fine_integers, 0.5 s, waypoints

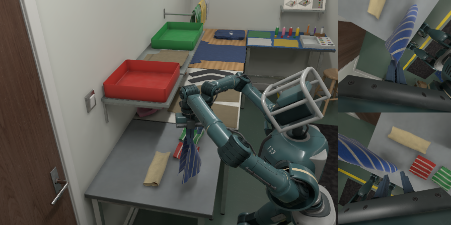R 450 -99 268, 22 19 -96, 62 -78 -2, 31. L 446 108 348, -4 10 -99, -95 -30 1, 2. Base. Camera 261 1128 1095, 22 -83 -51, -97 -24 -3
44994,-9942,26848,-28354,-9890,-4082,3131,44579,10834,34838,-24858,18232,1381,194,0,0,0

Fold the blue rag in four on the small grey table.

45150,-11665,23915,-25495,-12137,-6141,3431,44765,10370,35366,-27538,13664,2832,0,14,-19,-1
